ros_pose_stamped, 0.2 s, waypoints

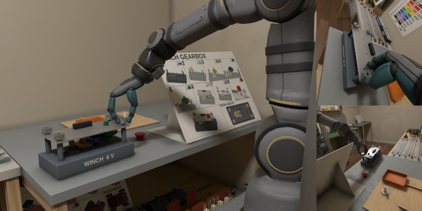R 443 91 102, -1 -1 -100, 69 72 -2, 14, tips 13 27 104, 20 54 105, 4 54 105. Base. Camera -160 508 290, 73 -65 -20, -67 -75 -1
pose: {position: {x: 0.4434, y: 0.0912, z: 0.1025}, orientation: {x: -0.372, y: -0.928, z: 0.009, w: 0.003}}
gripper: {position: 0.0143}
thumb: {thumb_x: 0.0134, thumb_y: 0.0270, thumb_z: 0.1040}
index: {index_x: 0.0200, index_y: 0.0544, index_z: 0.1053}
middle: {middle_x: 0.0043, middle_y: 0.0535, middle_z: 0.1052}
base: {forward: 0.0000, left: 0.0000, turn_left: 0.000}

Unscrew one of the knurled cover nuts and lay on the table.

pose: {position: {x: 0.4437, y: 0.0922, z: 0.1023}, orientation: {x: -0.175, y: -0.985, z: -0.001, w: 0.001}}
gripper: {position: 0.0006}
thumb: {thumb_x: 0.0132, thumb_y: 0.0294, thumb_z: 0.1031}
index: {index_x: 0.0199, index_y: 0.0519, index_z: 0.1043}
middle: {middle_x: 0.0044, middle_y: 0.0511, middle_z: 0.1041}
base: {forward: 0.0003, left: -0.0002, turn_left: 0.001}
